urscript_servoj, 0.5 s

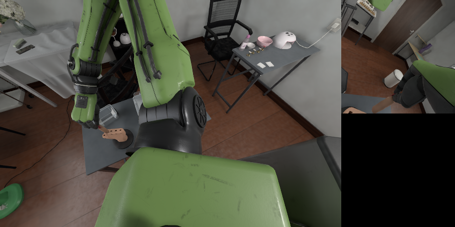R joints -33 126 123 32 54, 383 -206 1014, 16 17 -97, -9 98 15, 0, tips 14 42 123, 16 54 125, 7 45 63, -10 43 56. Torso joints 699. Base. Head -82 60. Camera 60 -66 1437, 7 -49 -87, -99 -14 0
servoj([-0.5823, 2.2056, 2.1398, 0.5505, 0.9401])
rq_move(255)
set_thumb([0.014, 0.042, 0.123])
set_index([0.016, 0.054, 0.125])
set_middle([0.007, 0.045, 0.063])
set_ring([-0.010, 0.043, 0.056])
set_torso([0.699])
set_base([0.000, 0.000, 0.0000])
set_head([-1.4272, 1.0559])

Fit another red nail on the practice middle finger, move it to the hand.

servoj([-0.5791, 2.2082, 2.1389, 0.5533, 0.9429])
set_thumb([0.015, 0.058, 0.117])
set_index([0.019, 0.038, 0.119])
set_torso([0.694])
set_base([0.000, 0.000, -0.0001])
set_head([-1.4245, 1.0554])
